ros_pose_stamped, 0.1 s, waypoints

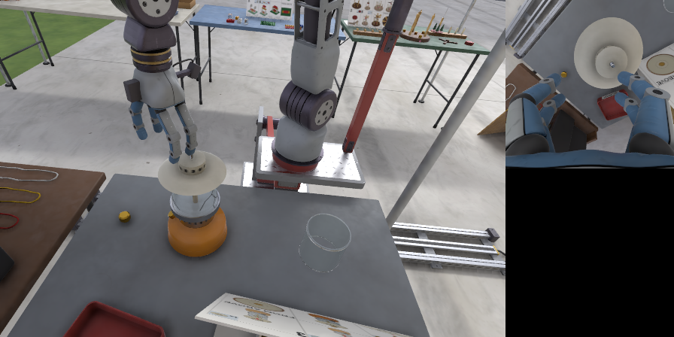R 612 -318 293, 0 0 -100, 61 79 -1, 84, tips 18 -50 147, 18 50 147, -18 49 147, -18 -49 147. Base. Camera 1047 -144 623, -75 0 -66, -6 99 8
pose: {position: {x: 0.6125, y: -0.3183, z: 0.2934}, orientation: {x: -0.321, y: -0.947, z: 0.003, w: 0.001}}
gripper: {position: 0.0835}
thumb: {thumb_x: 0.0179, thumb_y: -0.0500, thumb_z: 0.1469}
index: {index_x: 0.0184, index_y: 0.0495, index_z: 0.1467}
middle: {middle_x: -0.0184, middle_y: 0.0493, middle_z: 0.1465}
ring: {ring_x: -0.0184, ring_y: -0.0493, ring_z: 0.1466}
base: {forward: 0.0000, left: 0.0000, turn_left: 0.000}

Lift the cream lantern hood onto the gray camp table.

pose: {position: {x: 0.6123, y: -0.2946, z: 0.2938}, orientation: {x: -0.314, y: -0.949, z: -0.001, w: 0.002}}
gripper: {position: 0.0843}
thumb: {thumb_x: 0.0180, thumb_y: -0.0498, thumb_z: 0.1469}
index: {index_x: 0.0184, index_y: 0.0498, index_z: 0.1466}
middle: {middle_x: -0.0184, middle_y: 0.0496, middle_z: 0.1465}
ring: {ring_x: -0.0184, ring_y: -0.0497, ring_z: 0.1466}
base: {forward: 0.0000, left: 0.0005, turn_left: 0.000}
